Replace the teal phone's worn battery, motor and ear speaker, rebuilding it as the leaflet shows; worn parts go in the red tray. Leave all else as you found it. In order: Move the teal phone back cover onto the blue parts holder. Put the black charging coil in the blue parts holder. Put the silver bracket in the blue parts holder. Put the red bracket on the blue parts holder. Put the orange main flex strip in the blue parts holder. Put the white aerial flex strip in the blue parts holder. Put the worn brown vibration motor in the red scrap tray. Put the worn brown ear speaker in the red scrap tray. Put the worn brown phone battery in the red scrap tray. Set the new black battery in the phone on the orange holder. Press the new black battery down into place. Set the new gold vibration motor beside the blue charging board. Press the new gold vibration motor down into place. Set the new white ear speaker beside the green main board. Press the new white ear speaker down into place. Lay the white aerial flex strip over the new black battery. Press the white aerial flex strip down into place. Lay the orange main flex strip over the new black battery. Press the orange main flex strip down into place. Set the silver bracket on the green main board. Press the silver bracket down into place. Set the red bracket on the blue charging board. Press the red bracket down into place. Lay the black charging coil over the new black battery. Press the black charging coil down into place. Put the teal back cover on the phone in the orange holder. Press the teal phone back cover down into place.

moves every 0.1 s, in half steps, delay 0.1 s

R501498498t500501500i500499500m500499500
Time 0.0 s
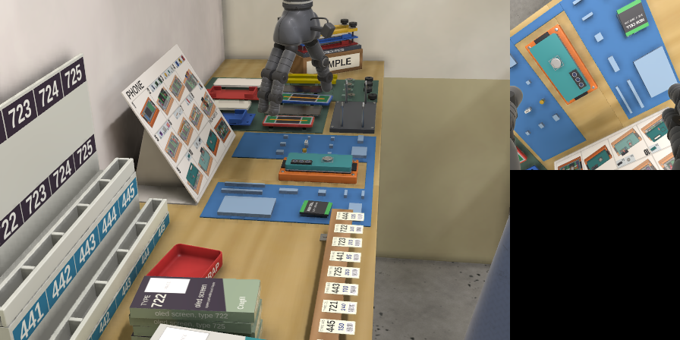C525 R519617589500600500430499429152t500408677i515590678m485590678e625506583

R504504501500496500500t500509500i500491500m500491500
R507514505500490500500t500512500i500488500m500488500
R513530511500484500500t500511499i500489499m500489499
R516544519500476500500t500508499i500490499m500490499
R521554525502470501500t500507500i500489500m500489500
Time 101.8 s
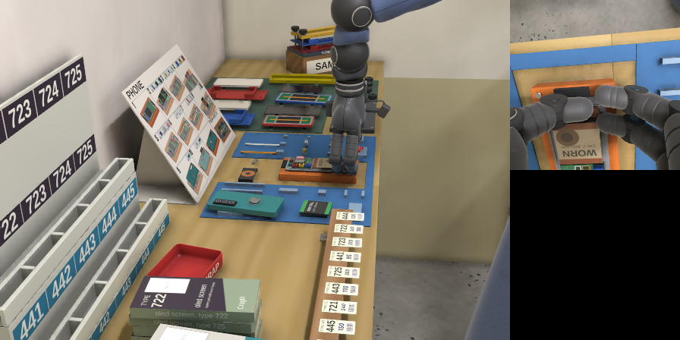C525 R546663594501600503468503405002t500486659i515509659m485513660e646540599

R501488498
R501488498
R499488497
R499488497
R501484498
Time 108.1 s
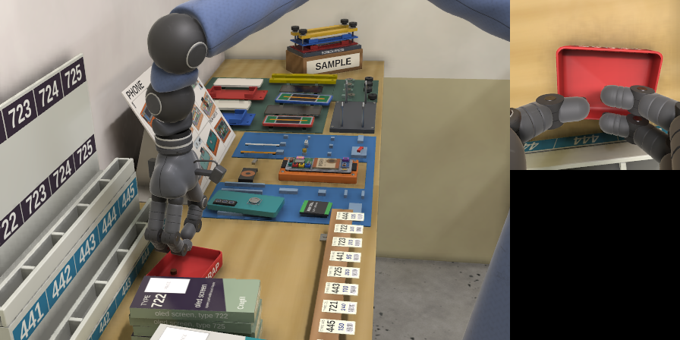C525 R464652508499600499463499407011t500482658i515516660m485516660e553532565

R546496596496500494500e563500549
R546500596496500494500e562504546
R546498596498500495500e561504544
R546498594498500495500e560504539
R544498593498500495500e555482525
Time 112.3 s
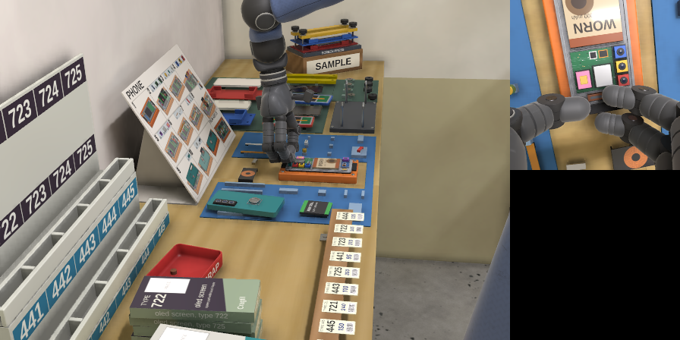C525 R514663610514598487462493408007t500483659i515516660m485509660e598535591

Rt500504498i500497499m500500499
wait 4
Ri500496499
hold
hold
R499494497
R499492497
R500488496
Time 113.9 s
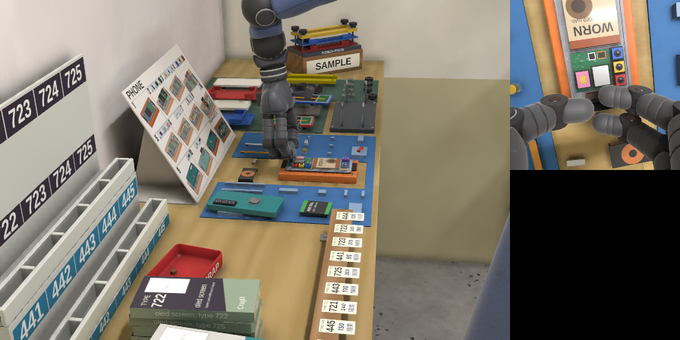C525 R514660610514598487462493408000t500488657i515512659m485508659e598533591

R499486497
Rt500503502i500496501
Rt500500499i500499500m500499500
Rt500502498i500498498m500497498
Rt500503498
Ri500498499m500498499
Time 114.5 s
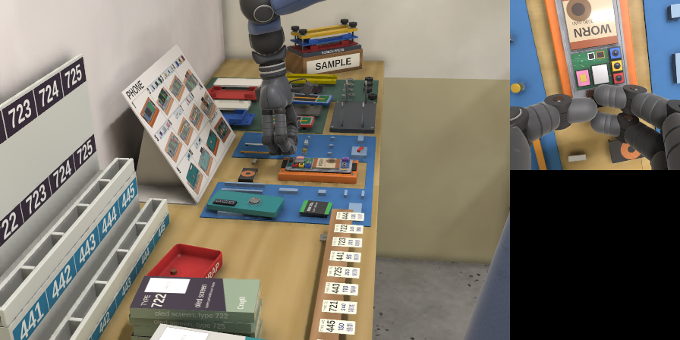C525 R513658610515598487462493408000t500492657i515507659m485505659e598532590

Rt500501500i500499500
R501502498t500498500i500502500m500502500
R501506498t500492501i500507501m500508501
R499508497t500490502i500510501m500511501
R499506497t500492501m500510501
R501502496
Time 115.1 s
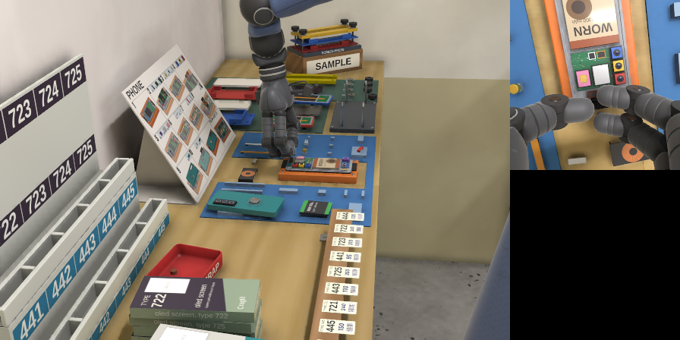C525 R513660610515598487462493408007t500484659i515514660m485514660e598534591

R501498496t500498500
hold
hold
hold
R499504497
R499508497
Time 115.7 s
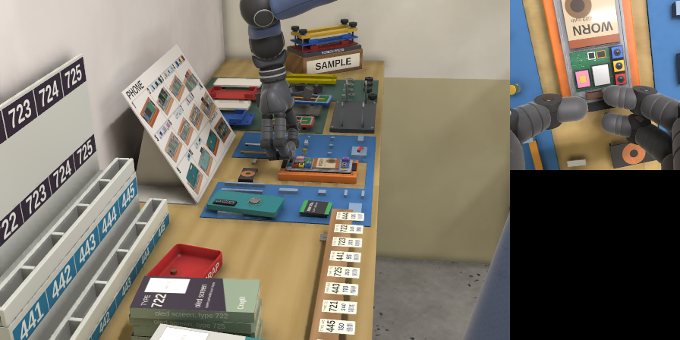C525 R513661610515598487462493408014t500481659i515517660m485518660e598534591

R499506497
hold
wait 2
R501498496
R503500497
hold
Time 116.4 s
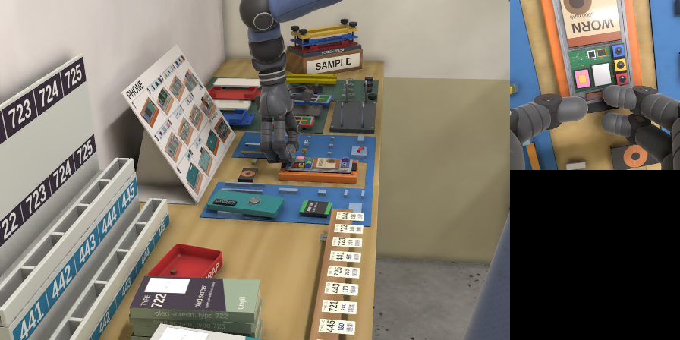C525 R513662610515598487462493408014t500481659i515517660m485518660e598535591

hold
Rt500506500i500495501m500495500
hold
Ri500495500m500494500
Rt500500499i500500499m500494500
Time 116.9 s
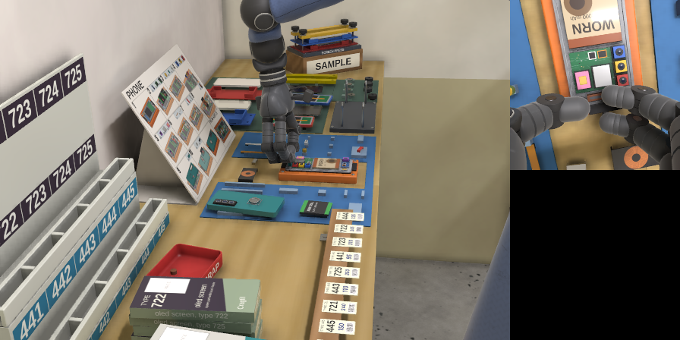C525 R514662610515598487462493408008t500484660i515515661m485514661e598535591

Rm500494500
Rt500502498i500497498m500499499
Rt500504498i500496499m500500498
Rt500506497i500494498m500499498
Rt500507497
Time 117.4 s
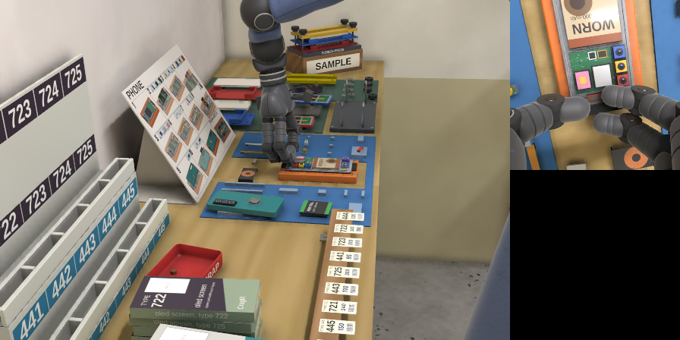C525 R514662610515598487462493408005t500484659i515516661m485508659e598535591

Rm500498499
Ri500493497
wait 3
R500496496
R500492496
R500490496
R500486496
R500484496
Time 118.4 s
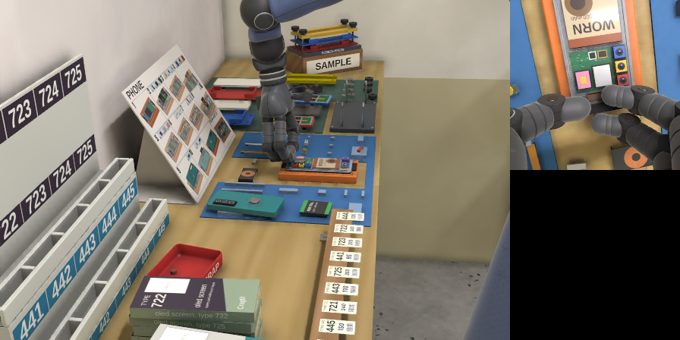C525 R514662610515598487462493408005t500484660i515516661m485507658e598534591

R500484496t500507496i500494498m500499500
R499484497500498500500m500498500
R500482500i500498500
Rt500502500i500498500m500498500
R501494498m500498500
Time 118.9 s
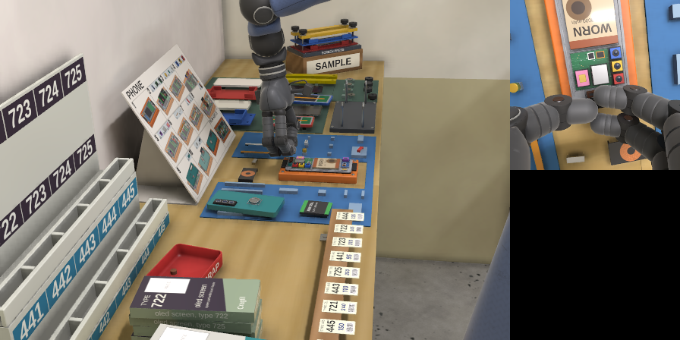C525 R514658610515598487463493408000t500491656i515508658m485506658e598533590

Rt500502500
Rt500501500
Rt500499501i500501501m500500501
hold
R501500498t500497501i500503501m500502500
R499506497t500493501i500506501m500507500
R499508497t500491501i500509501m500511500
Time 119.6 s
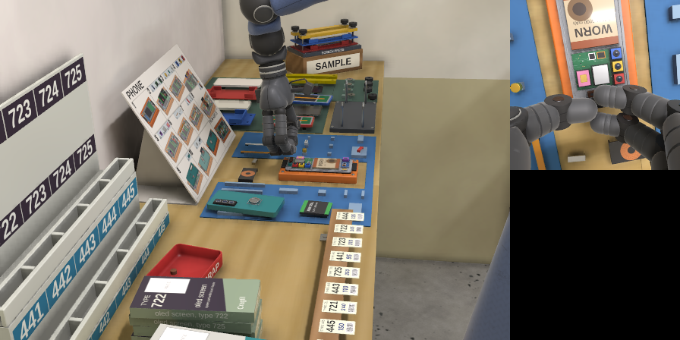C525 R513659610515598487462493408000t500489658i515510659m485508659e598533591

R500506496i500508501m500510501
R501502496
Rt500498500i500502500
hold
hold
hold
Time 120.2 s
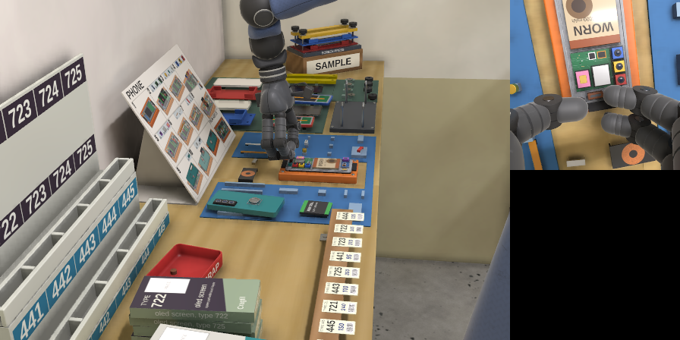C525 R514660610515598487462493408014t500481658i515517660m485518660e598534591

R499500497
R499504497
R499506497
R500504496
R500500496
hold
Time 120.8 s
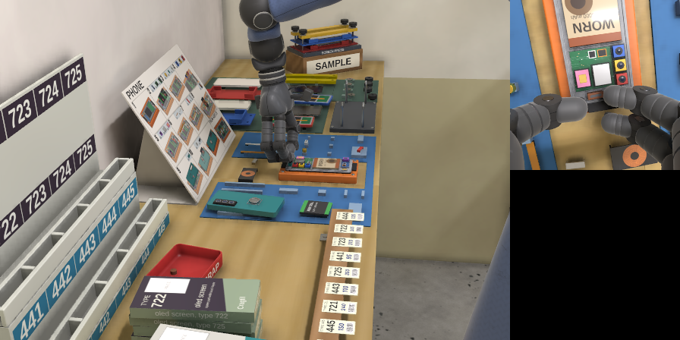C525 R513662610515598487462493408014t500481658i515517660m485518660e598535591

hold
R501500498
R501502498
hold
Rt500505500i500496500m500496500
Rt500506500i500495500m500495500
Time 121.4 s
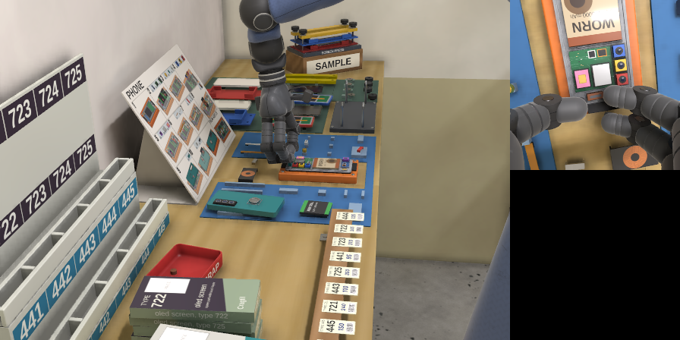C525 R513663610515598487462493408013t500481658i515517660m485518660e598535591

Rm500495500
Rt500499500i500501500m500495500
R501500496t500499499i500500499m500495500
Rm500495500
Rt500503499i500498499m500499499
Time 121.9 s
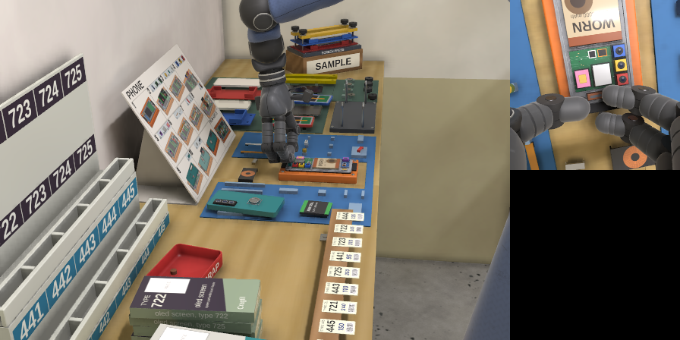C525 R513663610515598486462493408007t500483659i515516660m485510660e598536591

Rt500507497i500495498m500497497
Rt500510495i500491497m500495496
Rt500511494i500490496
Rt500511494i500489495m500496498
Ri500488495m500497499
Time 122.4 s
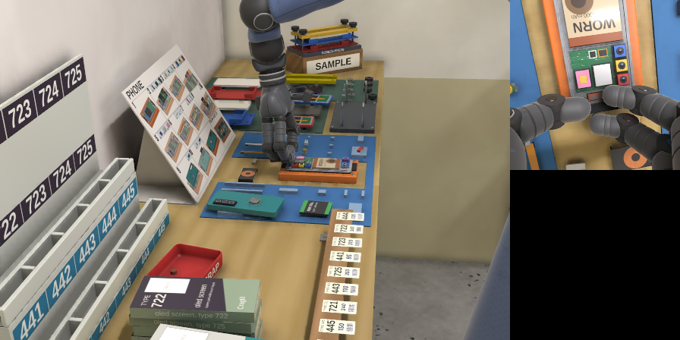C525 R513663610515598486462493408003t500484659i515517660m485504657e598535591

hold
hold
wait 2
R500496496
R500494496
R500490496t500512493i500487494m500499500
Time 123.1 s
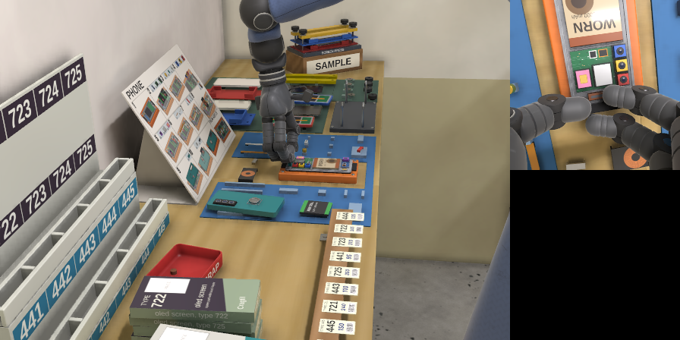C525 R513662610515598486463493408002t500485659i515516661m485502656e598535591

R500488496
R500486494
R500484494i500485492m500499500
R500482496500502500500
R499482497
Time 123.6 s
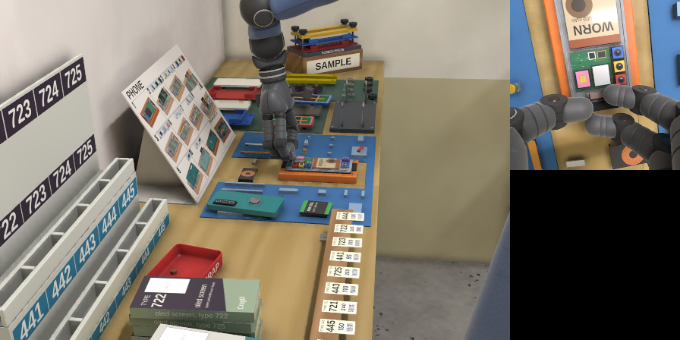C525 R513660610515598487462493408000t500487658i515518663m485501656e598534591

hold
R501494498
R501496498t500510495i500483490
hold
R499494497
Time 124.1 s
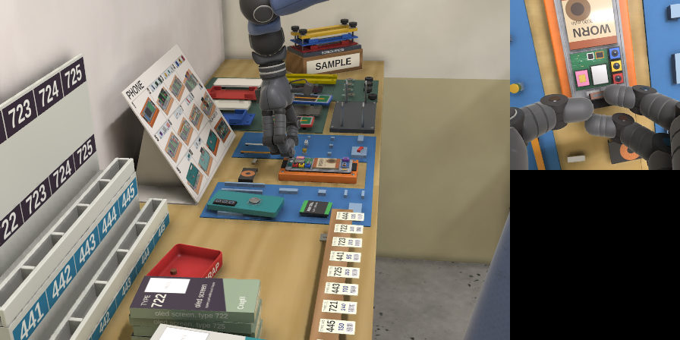C525 R513658610515598486462493408000t500487659i515518663m485501656e598533591

R498482495
R496468488502500501500
R488464464
R477470440502500501500e491484490
R465480421503500503500e486488491
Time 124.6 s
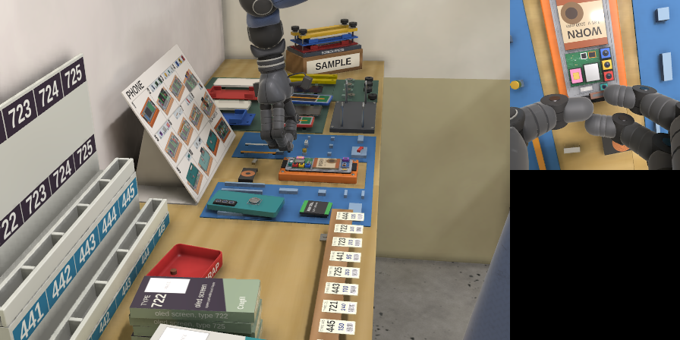C525 R511653605514598487462494408000t500487659i515518663m485501656e599529589

R459490408503500503500e481498493
R460498406503500503500e477504494
R458500406502500505500t500509495i500482489e473504492
R459498404502500505500
R459496404503500503500
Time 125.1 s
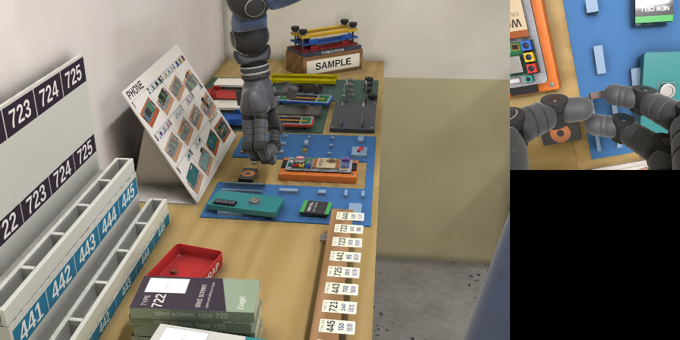C525 R500651580511599491462496408000t500487659i515518663m485501656e592528586

R460496406503500503500
R459498404502500505500e461504485
R460498406502500505500e459502483
R460498406502500505500e454504481
R461498404e451504477
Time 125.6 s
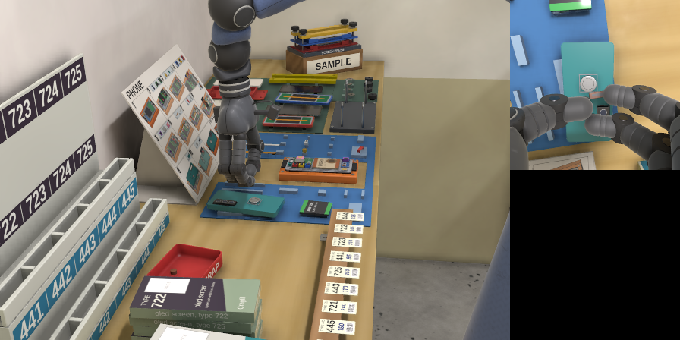C525 R488651555507600495462498407000t500486660i515517662m485501656e580527581

R460498406502500505500
R460498406
R460496406503500503500
R460498406502498505500e443504464
R459498404502498505500e442502461
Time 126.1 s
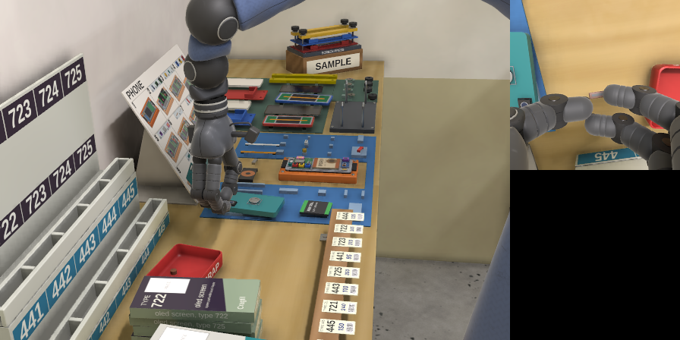C525 R477651529504600498462499407000t500486660i515517662m485501656e565528572

R459496404502500505500e439506458
R460500406502500505500e439508456
R468516420503500503500
R474528437
R486532463
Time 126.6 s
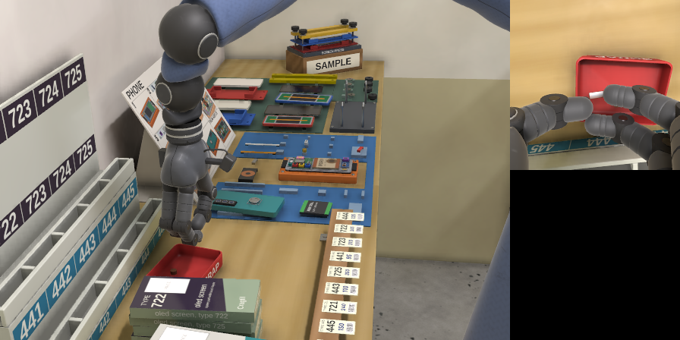C525 R467653506501600501463501407000t500486660i515517662m485501656e549530560

R495528485499500502500
R500516496
hold
hold
R499506497
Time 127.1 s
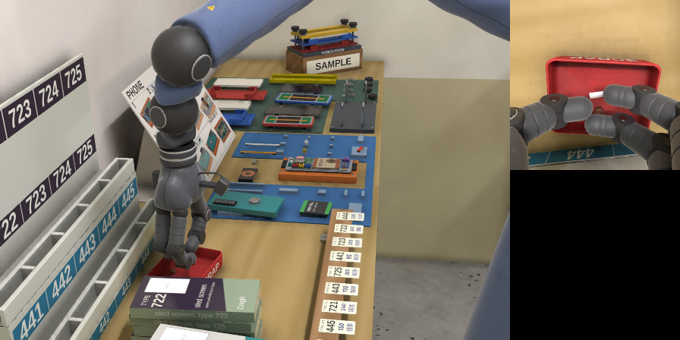C525 R465659503500600500463500407000t500486660i515517662m485501656e547533560

R499518497
R500520496
R500516496
R501512498
R501506498t500507496i500486492
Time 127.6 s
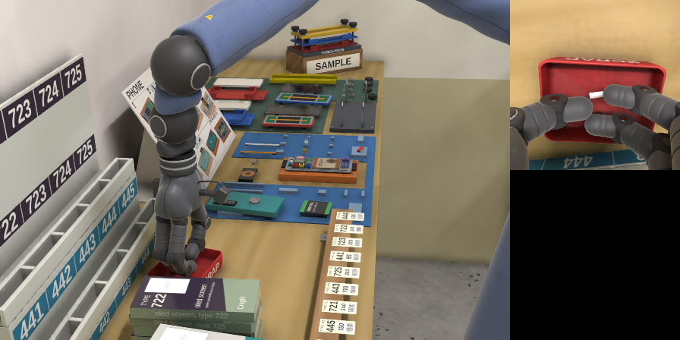C525 R465663502500600500463500407000t500486660i515517662m485501656e546536561

Rt500502499i500495498
R499498497t500499500i500501500m500501500
Rt500498500i500503500m500503500
Rt500496500i500504500m500504500
R501498498t500493499i500507499m500513501
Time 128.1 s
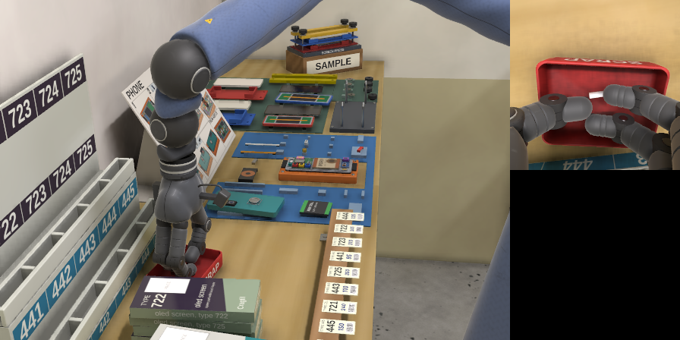C525 R465664502500600500463500407003t500485660i515518662m485503656e545537561

Rt500495499i500502499m500513503
Rt500498499i500498499m500511503
Rm500506503
Ri500497499m500504502
Rm500502501
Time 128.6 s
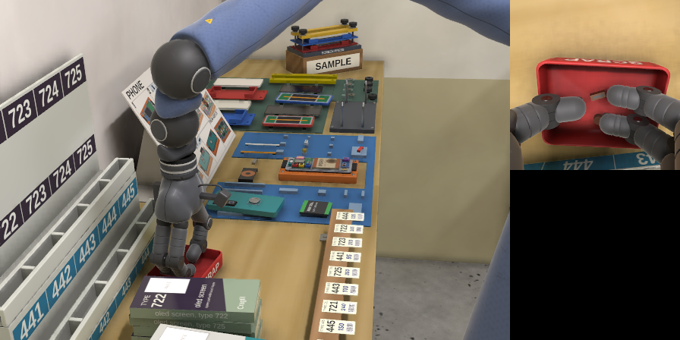C525 R465664502500600500463500407016t500480659i515520661m485517659e546537561

hold
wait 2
R501482498e503486497
R503464499
R508442507
R516436521500498500500t500496500i500504500m500504500
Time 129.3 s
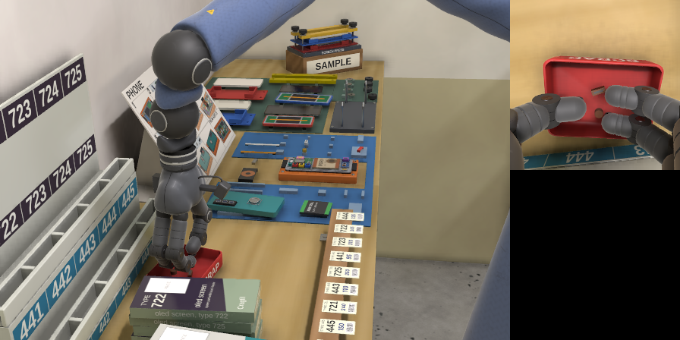C525 R466657503500600500463500407016t500480659i515519660m485518660e548532561

R534454547500496500500t500488500i500512500m500513500
R550482572500496500500t500485501i500514500m500515500e564484545
R557494583500496500500e570488547
R559498584501496498500
R557498581501496498500
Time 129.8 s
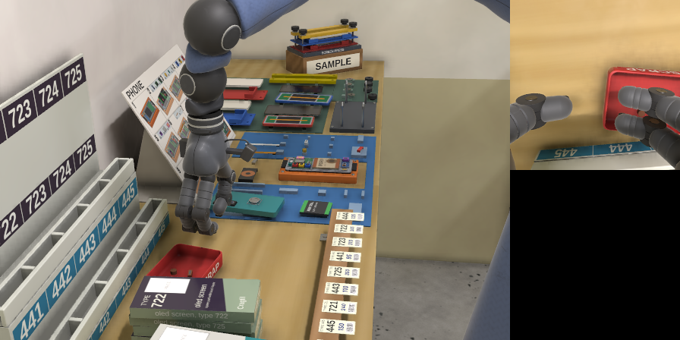C525 R479651522499600500466500406045t500465660i515533660m485533660e566526572

R556498580501496498500t500500499
R557496581501494498500e573498540
R557498583e576496537
R557498581502496501500e575500534
R557498581502496501500e575502532
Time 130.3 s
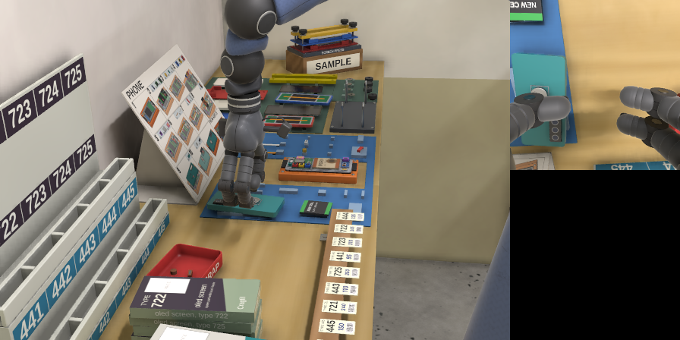C525 R495651546499600500471500404046t500465659i515533660m485534660e588526584

R557496581501496498500
R559498584501496498500
R556498580503494499500e572508525
R557496581e570502519
R556496580500496500500e570504518
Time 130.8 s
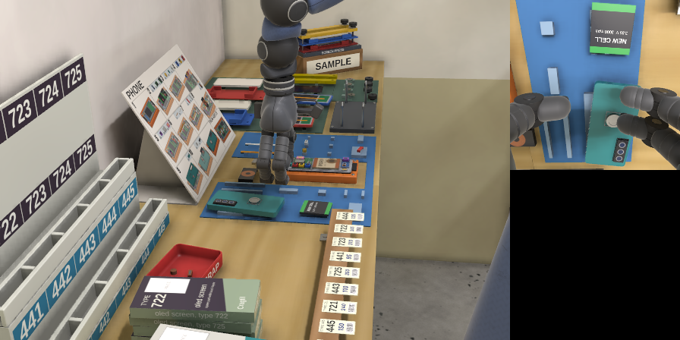C525 R511651569500600500475500403046t500465659i515533660m485534660e610527591

R557496581500496500500e569506515
R559498582503494499500
R557496581
R557496583503496499500e560510510
R556500578501496498500e555510508
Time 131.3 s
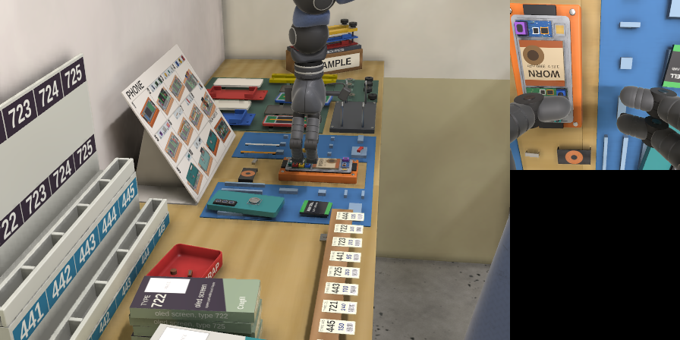C525 R527651592499600500480500402046t500465659i515533660m485534660e629528595

R545518562500496500500e540516508
R531536543e522526510
R515538523
R503530503503500499500
R500514496
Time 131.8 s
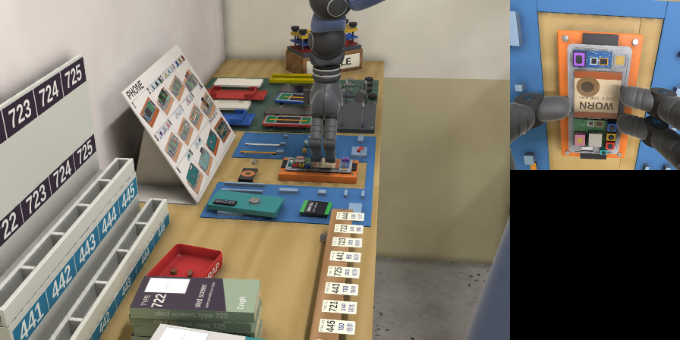C525 R534660603500600500481500402046t500465659i515533660m485534660e635533597

R500502496
hold
hold
R499502497
R500508496
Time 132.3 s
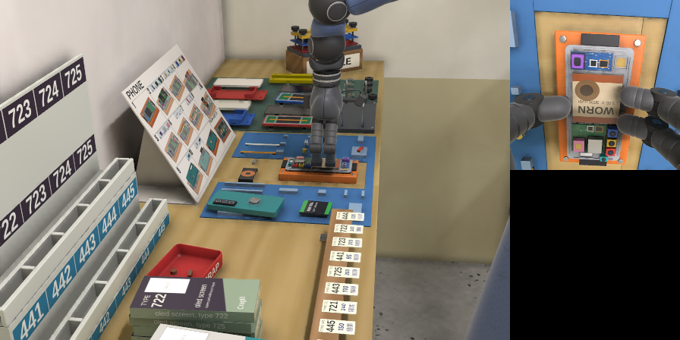C525 R535661603500600501481501402046t500465659i515533660m485534660e635534597

R500508494
R500506496
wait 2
Rt500503500i500496500m500496500
Rt500504500i500495500m500495500
Ri500499500m500499500
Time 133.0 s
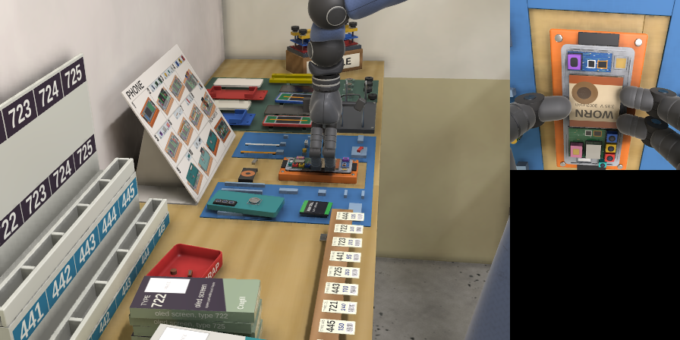C525 R534663603500600501481500402044t500465659i515532661m485532660e634535597

Rt500501499i500498499m500498499
Rt500502499
Rt500502498i500497499
hold
hold
R501496498
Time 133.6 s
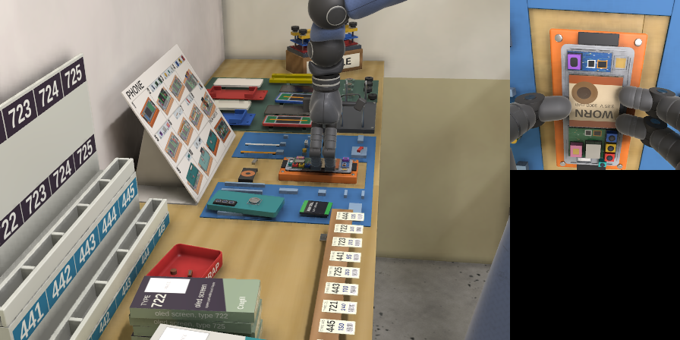C525 R534663603500600500481500402044t500465659i515532660m485532660e634535597

R501492498
R501490498
R501488496
R500488496t500504498i500497499m500497499
R499486497i500496499
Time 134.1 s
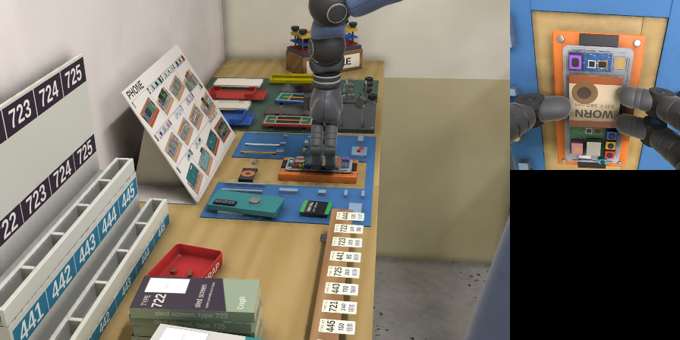C525 R535661603500600501481501402044t500465659i515532660m485532660e635534597

R499484497m500496499
R501482498t500505498
R501486498i500495498m500495499
Rt500506498
hold
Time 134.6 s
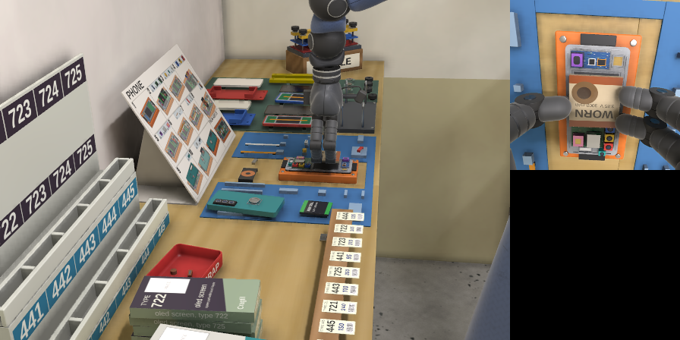C525 R535658603500600501481501402044t500465659i515532660m485532660e635533597

hold
R498480495
R494464487
R479462464e481480493
R460472440500504500500e460482492
R446484422e443488492
